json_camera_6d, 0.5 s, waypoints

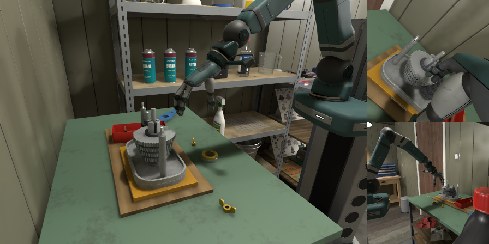R 37 -38 639, -7 92 38, -91 10 -40, 88, tips 15 -5 125, 24 98 126, 6 98 126. Camera 1176, 1 -92 -38
{"arm": {"position": [0.037, -0.038, 0.639], "rotation": [0.407, 0.378, -0.831, -0.911, 0.100, -0.401], "gripper": 0.088, "thumb": [0.015, -0.005, 0.125], "index": [0.024, 0.098, 0.126], "middle": [0.006, 0.098, 0.126]}}

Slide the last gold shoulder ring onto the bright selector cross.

{"arm": {"position": [0.088, 0.041, 0.701], "rotation": [0.368, 0.365, -0.855, -0.930, 0.129, -0.345], "gripper": 0.088, "thumb": [0.015, -0.004, 0.125], "index": [0.024, 0.098, 0.126], "middle": [0.006, 0.098, 0.126]}}
